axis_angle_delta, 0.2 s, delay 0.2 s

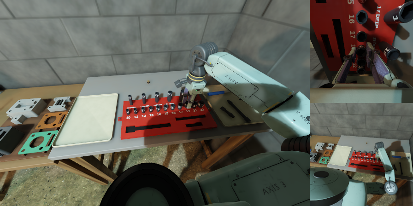R 589 -239 52, 0 0 -100, 100 -2 0, 25. Base. Camera 235 -13 460, 68 -11 -73, -16 -99 0

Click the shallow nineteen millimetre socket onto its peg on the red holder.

position: 0.0 0.0 -1.2; rotation: 0.67 -0.73 -0.11 0.2; gripper: 0.1
base: 0.0 0.0 0.0
